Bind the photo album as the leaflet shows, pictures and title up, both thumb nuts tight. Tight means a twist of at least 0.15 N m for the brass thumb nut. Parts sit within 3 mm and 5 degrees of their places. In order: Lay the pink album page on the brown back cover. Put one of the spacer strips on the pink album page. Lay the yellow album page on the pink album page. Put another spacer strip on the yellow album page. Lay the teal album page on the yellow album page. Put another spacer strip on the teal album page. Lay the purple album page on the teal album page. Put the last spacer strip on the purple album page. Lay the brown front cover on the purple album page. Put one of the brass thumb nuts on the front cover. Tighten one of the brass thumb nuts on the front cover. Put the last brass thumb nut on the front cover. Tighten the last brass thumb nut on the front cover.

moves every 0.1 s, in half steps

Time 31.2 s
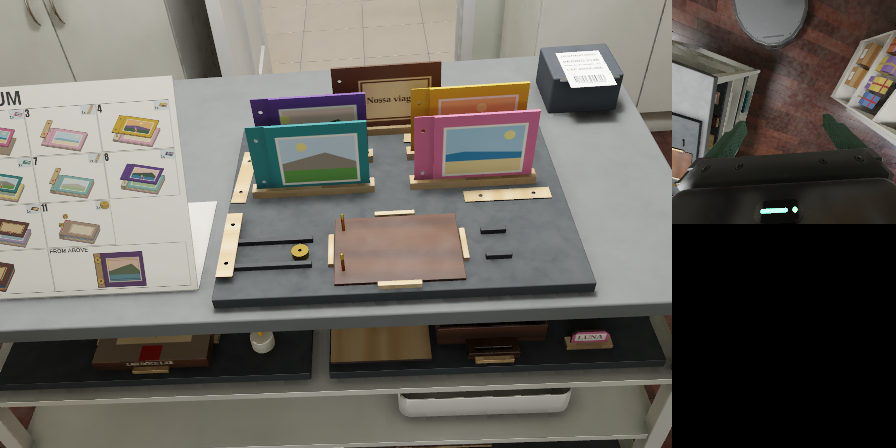C543 R629612326500600500542500409110e706524369

R501498502
B501501498
B503504495
B505508489
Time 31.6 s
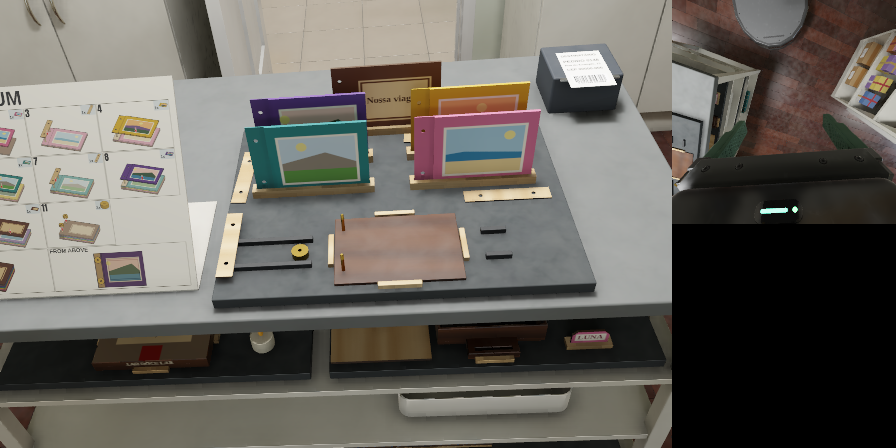C543 R629611326500600500541500409110e706524369

B508513483
R502500499 B510517477
B513520472
B516524467
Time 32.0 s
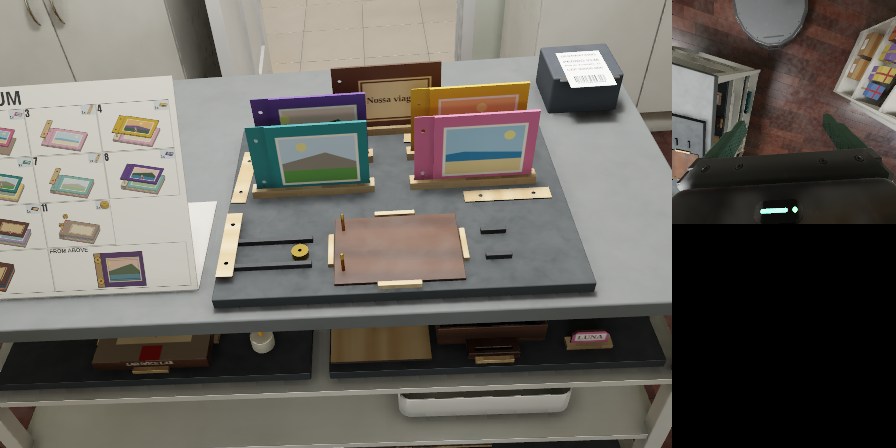C543 R623611325500600500534500406110e703524363

B519528462
B521532457
B523535452
B526538447
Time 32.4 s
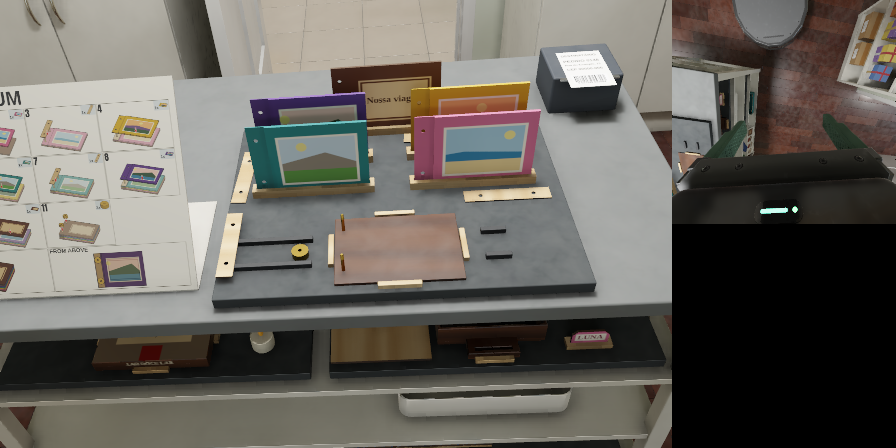C543 R612611324500600500521500402110e697524352

B529540442
B531543438
B532546435
B534549431
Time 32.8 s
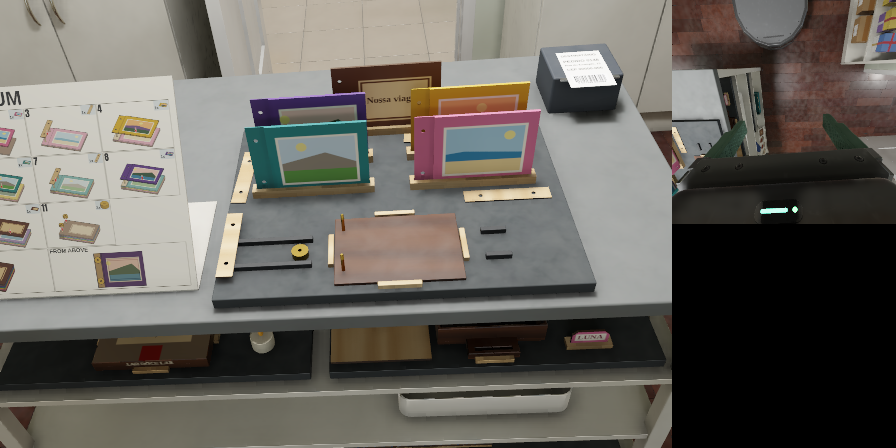C543 R596611327500600500502500400110e685524338

B536551428
B538553425
B540555422
B541557419
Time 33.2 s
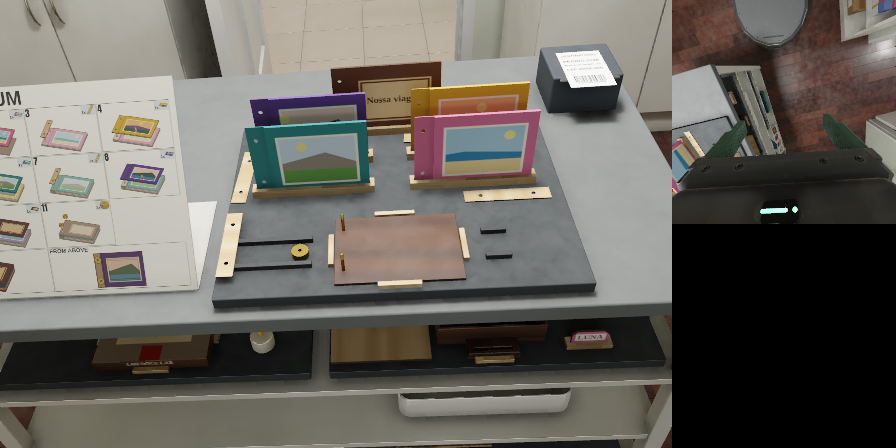C543 R579611333500600500479500402110e668524324

B542558418
B543558416
B543559415
B543560414
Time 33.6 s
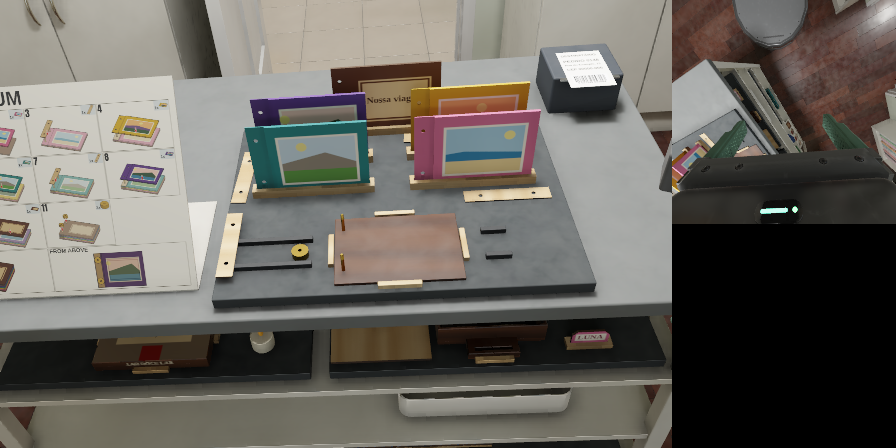C543 R561612345500600500455500411110e646524313

B544561414
B545561414
B544560414
B544559414
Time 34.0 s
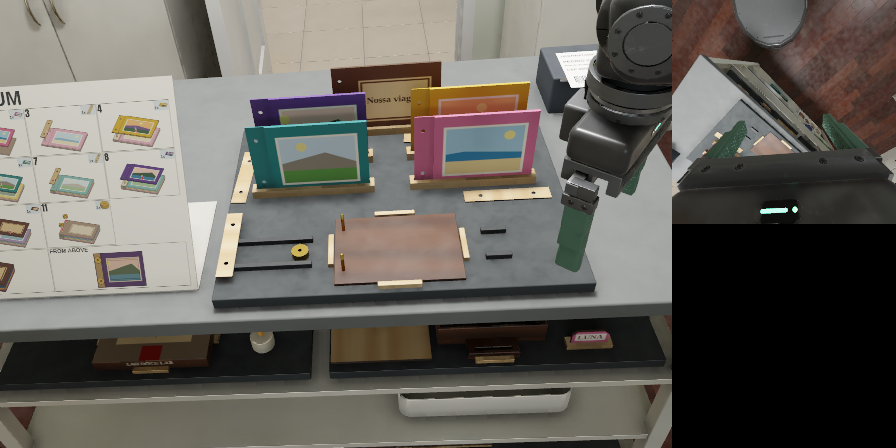C543 R547612360500600500434500425110e621524308

B543559415
B542558417
B541557419
B541556420
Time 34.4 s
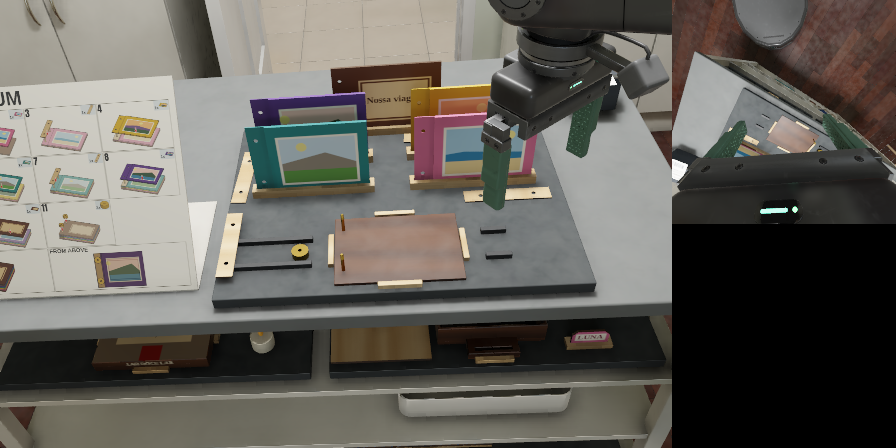C543 R538611379500600500417500444110e596524310

B539554423
B537552426
B535550429
B534548432
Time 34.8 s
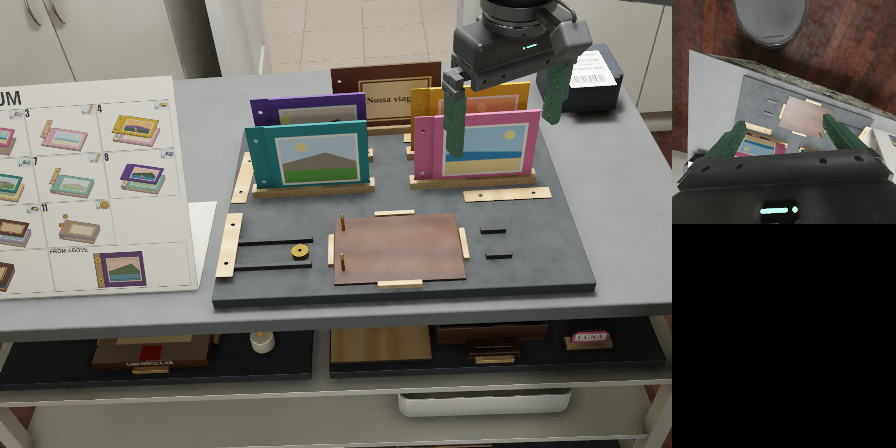C543 R534612396500600500407500464110e575524317

B532546436
B530543440
B527540444
B525536449
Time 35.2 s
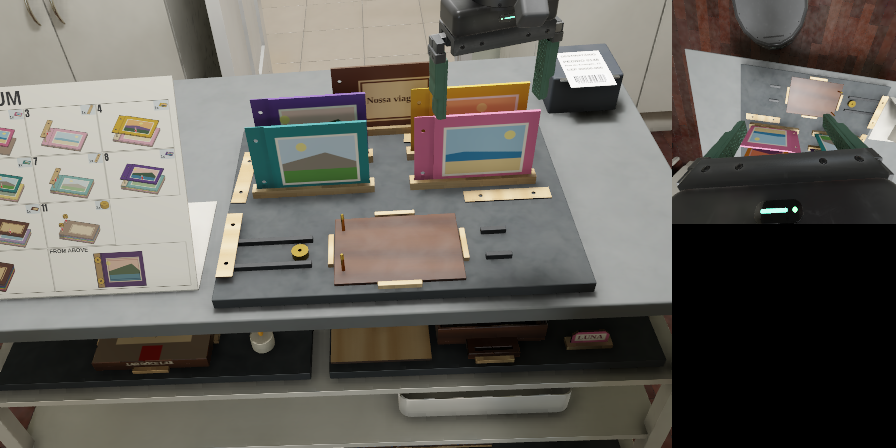C543 R533612411500600500402500481110e559524325

B523533454
B520530458
B517526463
B515523469
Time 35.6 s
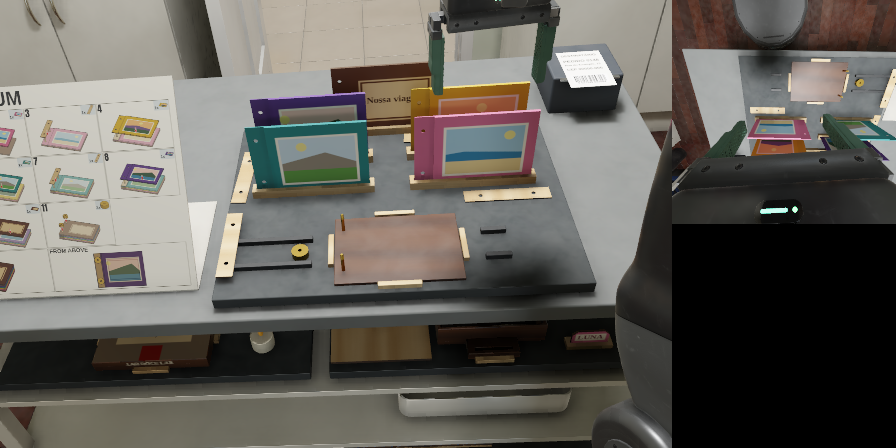C543 R534612421500600500400500493110e549524333

B512519474
B510515479
B507511485
B504507491
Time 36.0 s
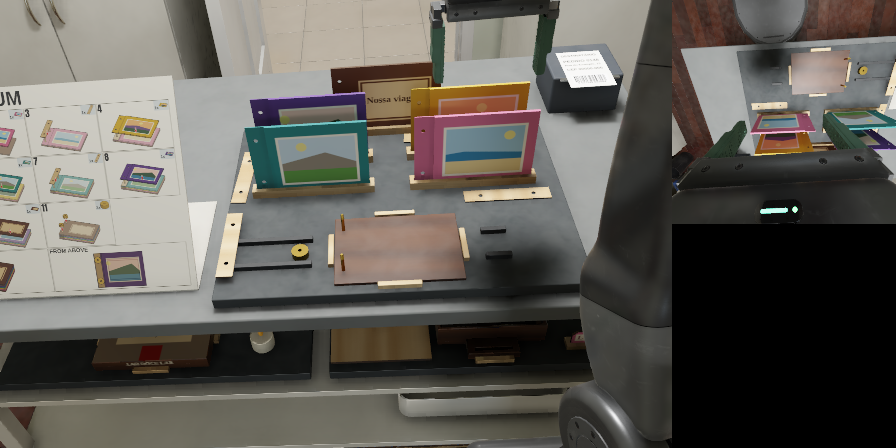C543 R535612426500600500400500498110e545524338

hold
hold
hold
hold
hold
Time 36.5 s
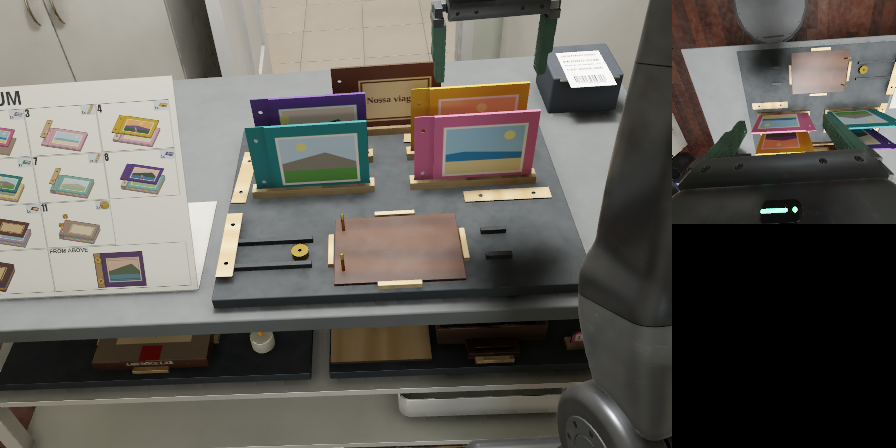C543 R535612426500600500400500499110e544524338

R506502501495506504500
R511506501491514508460
R521514506481528515460
R527520511474538521460
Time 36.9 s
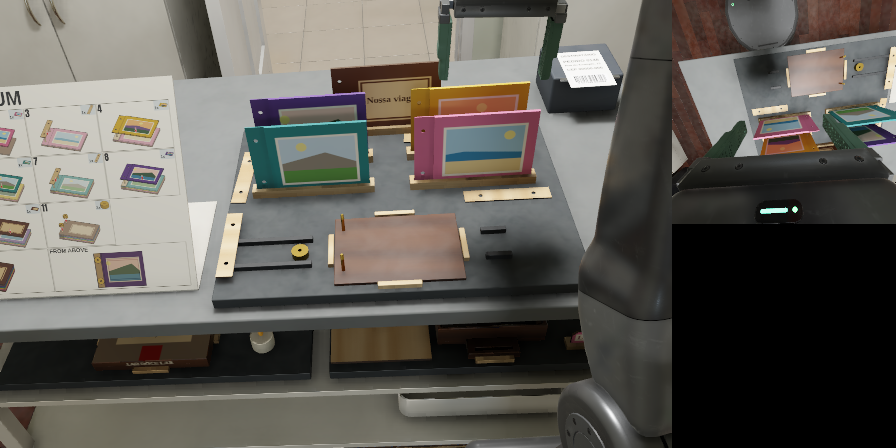C543 R537613426493600493401494510110e545526343

R534526516467546526500
R535530518464550529460
R538532518463552530460
R536534519462550533468
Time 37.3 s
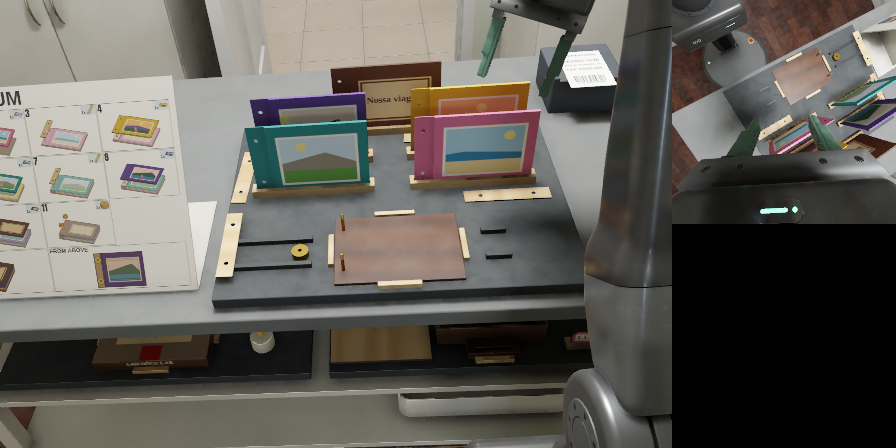C543 R545620431467591475414481548059e550531359

R536536519462550533500
R536538522464550535500
R537540524465550536500
R537544527466548538500
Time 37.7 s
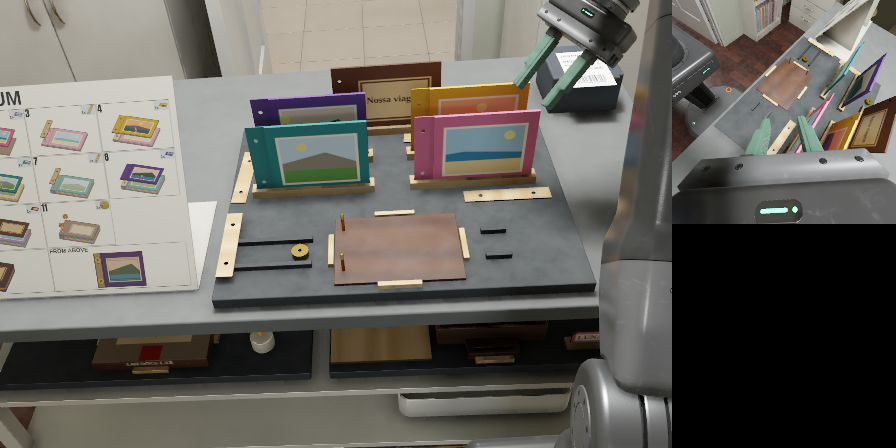C543 R553628436434570472444480581038e563541375

R538548528466546541500
R540550530468546544500
R541554531471546544500
R541556531473542543500
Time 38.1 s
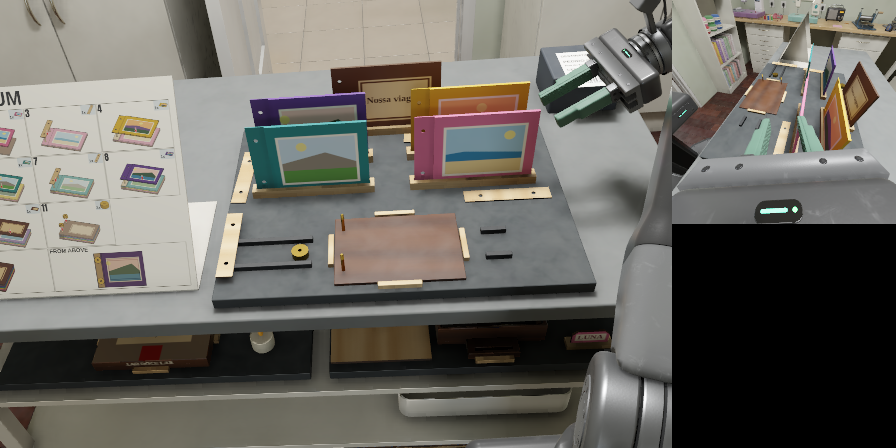C543 R562639443409539486481490598038e580555387

R530554527478534536500
R516546520486526527500
R502530509494516515500
R496518501498506507500
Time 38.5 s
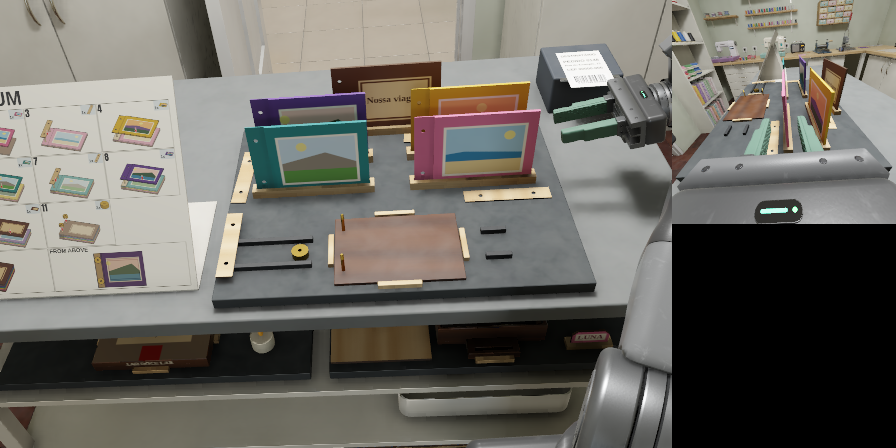C543 R567649447402518501501500600038e591567394

hold
hold
hold
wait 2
R497498497
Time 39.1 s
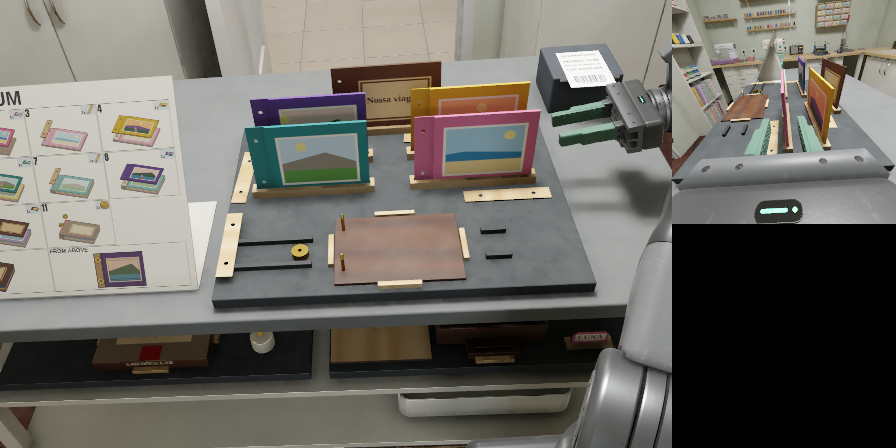C543 R566650447401517502502500600038e591568394

R496498495
hold
hold
hold
R494498499
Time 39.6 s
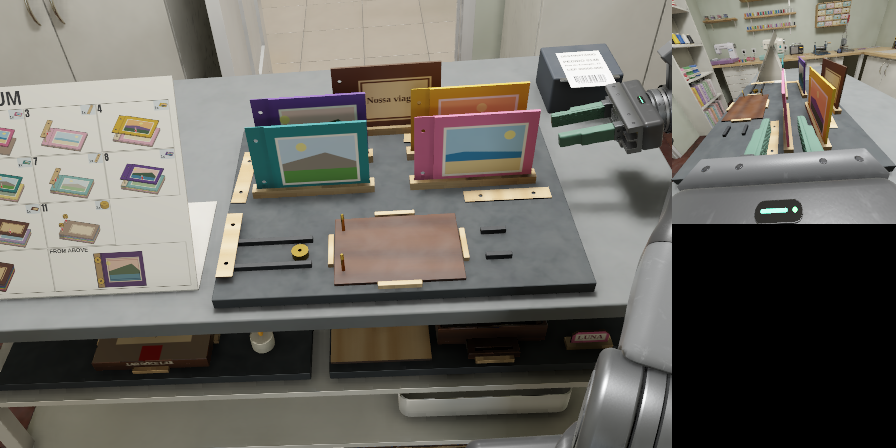C543 R566650447401517502502500600038e591568394

R489500499
R483502498
R476502499
R472504500
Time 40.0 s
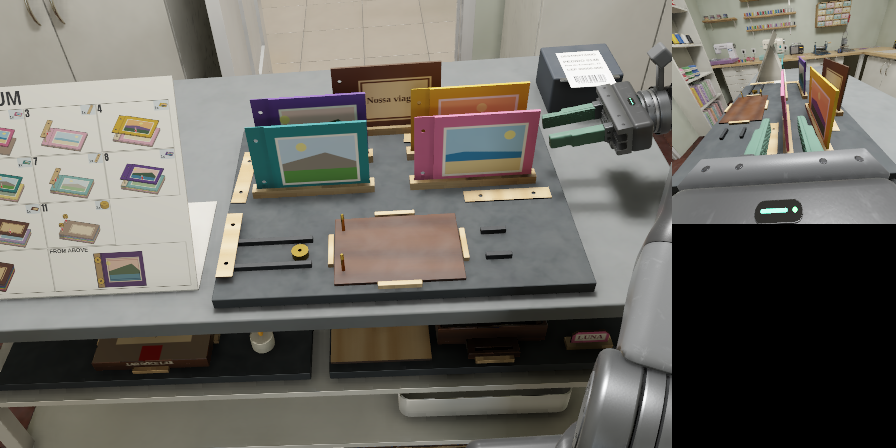C543 R562651447401517502502500600038e589568395

R468504498499500498500
R468504498
R469502500
R476502499
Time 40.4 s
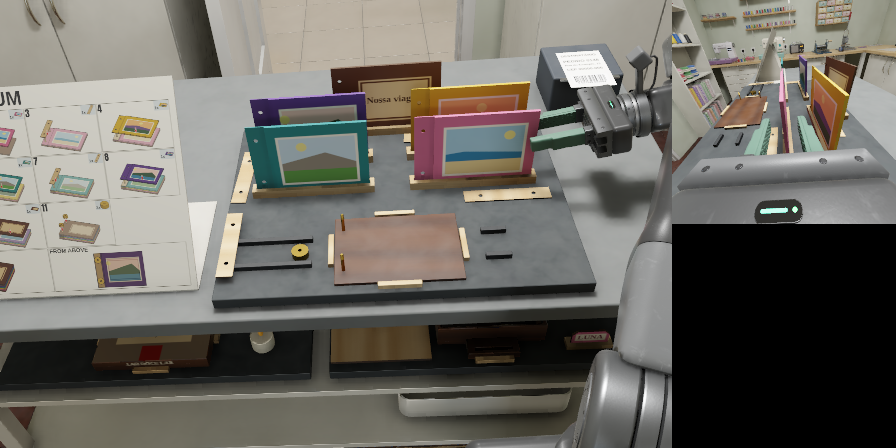C543 R556652448402518502502501600038e586567396

R485500497
R493500498
hold
R499500498500500500462
hold
